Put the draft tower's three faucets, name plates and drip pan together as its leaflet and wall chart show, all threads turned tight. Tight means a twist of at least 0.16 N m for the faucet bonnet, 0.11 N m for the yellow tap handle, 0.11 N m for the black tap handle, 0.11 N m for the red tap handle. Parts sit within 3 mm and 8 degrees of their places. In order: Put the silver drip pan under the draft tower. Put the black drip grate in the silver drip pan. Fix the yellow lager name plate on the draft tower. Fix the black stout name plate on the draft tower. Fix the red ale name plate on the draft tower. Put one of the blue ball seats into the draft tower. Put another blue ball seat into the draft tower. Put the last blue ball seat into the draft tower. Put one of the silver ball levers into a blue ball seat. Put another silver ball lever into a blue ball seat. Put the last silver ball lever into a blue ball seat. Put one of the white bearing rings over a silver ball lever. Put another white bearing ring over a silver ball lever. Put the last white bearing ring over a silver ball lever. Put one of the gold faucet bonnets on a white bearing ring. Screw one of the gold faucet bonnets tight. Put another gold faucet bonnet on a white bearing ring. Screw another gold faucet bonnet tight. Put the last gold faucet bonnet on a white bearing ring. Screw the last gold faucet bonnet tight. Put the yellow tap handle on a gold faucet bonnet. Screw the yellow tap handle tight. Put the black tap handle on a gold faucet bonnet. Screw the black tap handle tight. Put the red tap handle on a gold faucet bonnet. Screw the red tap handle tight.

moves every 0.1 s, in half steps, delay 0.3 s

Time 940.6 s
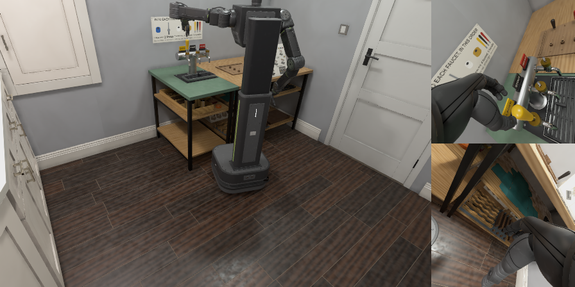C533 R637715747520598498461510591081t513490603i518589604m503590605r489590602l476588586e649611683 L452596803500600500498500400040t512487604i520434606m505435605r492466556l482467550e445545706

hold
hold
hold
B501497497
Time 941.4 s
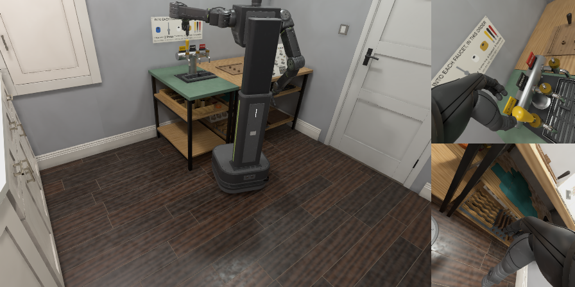C533 R638715747520598498461510592081t513490603i518589604m503590605r490590602l476588586e649611683 L453595804501600500509500400040t512487604i519434606m505435605r492466556l482467550e445544707

B518445442
B519442439
B518445441
B516451447
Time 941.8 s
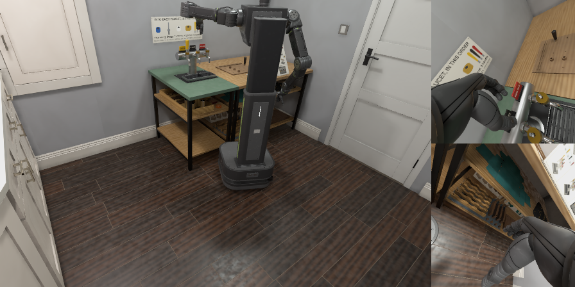C533 R665715749519598495476510597081t513490603i518589604m503590605r489590602l476588586e667611683 L492595834500600500493500400040t512487604i519434606m505435605r492466556l482467550e469544739

B513460457
B510471469
B506485484
B505493491
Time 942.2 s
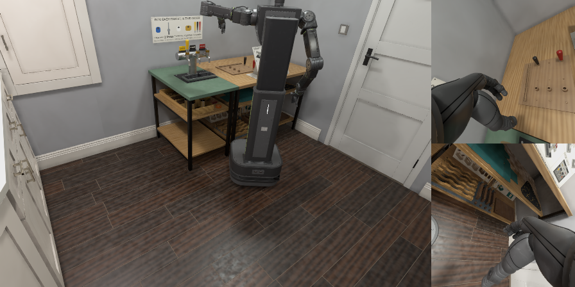C533 R691715747518598492490510599081t513490603i518589604m503590605r489590602l476588586e680611681 L532595855500600500479500402040t512487604i519434606m505435605r492466556l482467550e491544762

B512493485
B524486472
B535477458
B544471448
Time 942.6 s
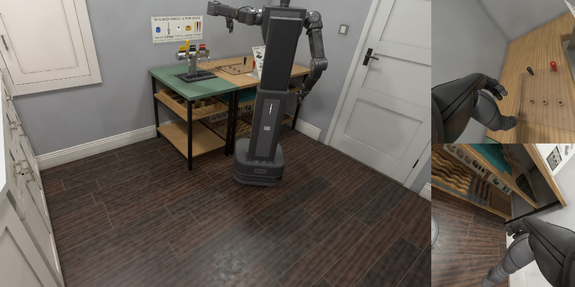C533 R699714745518598491496509599081t513490603i518589604m503590605r490590602l476588586e688611680 L546595862501600500473501404040t512487604i519434606m505435605r492466556l482467550e505544776

B549467441
B550466440
B547468442
B542472448
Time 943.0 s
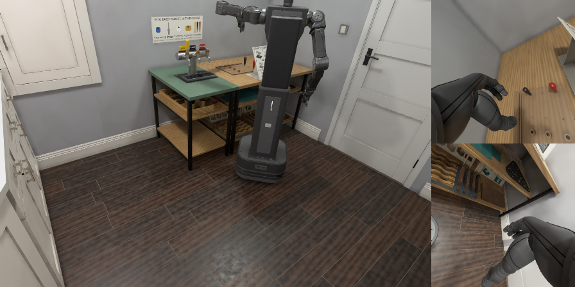C533 R714715749517598489509510599081t513490603i518589604m503590605r489590602l476588586e694612685 L578595885500600500461500408040t512487604i519434606m505435605r492466556l482467550e522544799

B534477457
B524484470
B513492485
hold
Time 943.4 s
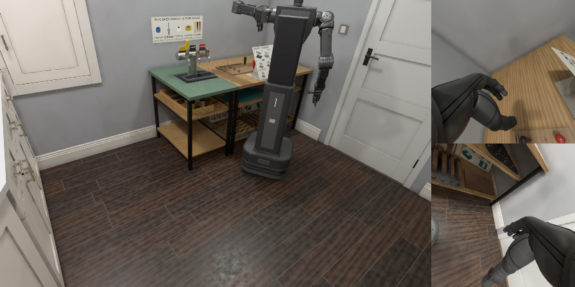C533 R735715751514598486525510596081t513490603i518589604m503590605r489590602l476588586e704611691 L623596908500600500446500416040t512487604i519434606m505435605r492466556l482467550e554544832

hold
hold
hold
hold
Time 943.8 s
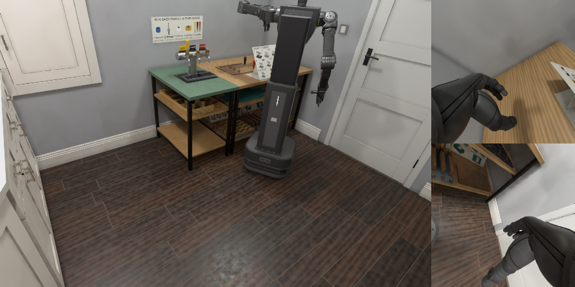C533 R740715751514598486529510595081t513490603i518589604m503590605r489590602l476588586e707611693 L635595912500600500443500418040t512487604i519434606m505435605r492466556l482467550e566544842

hold
hold
hold
L483518500500498500500
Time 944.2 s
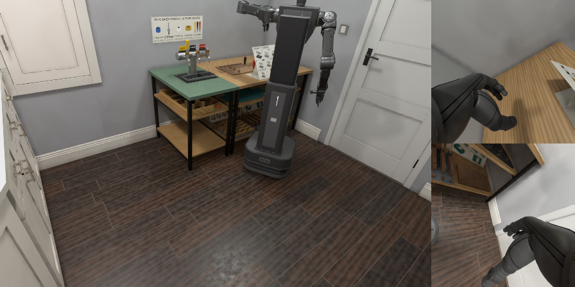C533 R740715751514598486529510595081t513490603i518589604m503590605r489590602l476588586e707612693 L634596912500600500443500418040t512487604i519434606m505435605r492466556l482467550e566544842

L469544507500496500500
L452572513
L437592516500494500500
L426604517500494500500
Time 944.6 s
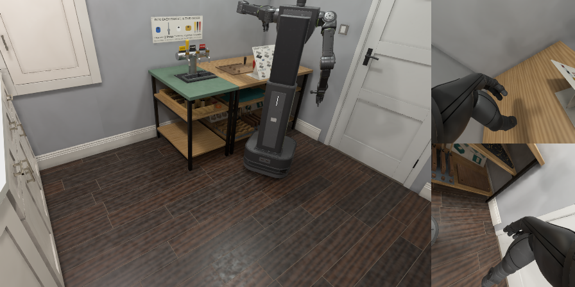C533 R740715751514598486529510595081t513490603i518589604m503590605r489590602l476588586e707611693 L633597912500600500444500417040t512487604i519434606m505435605r492466556l482467550e566544842

L422610518502494501500
L421612520502494501500
L421612520502494501500e504532502
L421612520502492501500e510534506
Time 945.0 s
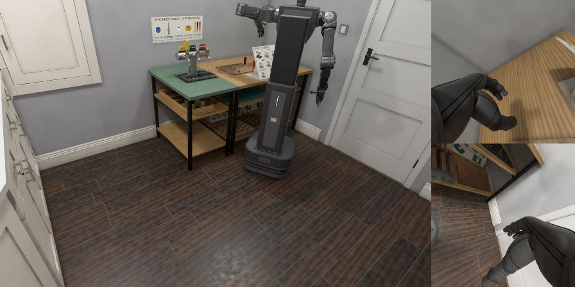C533 R740715751514598486529510595081t513490603i518589604m503590605r489590602l476588586e707611693 L621615916500600499446500416040t512487604i519434606m505435605r492466556l482467550e563551840

L423610518502492501500e517538511
L428606518502490501500
L432600518502490501500
L440588514502490501500
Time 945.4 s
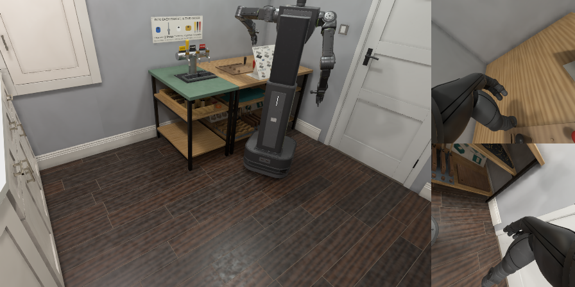C533 R740715751514598486529510595081t513490603i518589604m503590605r489590602l476588586e707612693 L609632919500600500449500414040t512487604i519434606m505435605r492466556l482467550e564555841

L448578511502490501500
L459564509502490501500
L472550506502490501500
L484532502
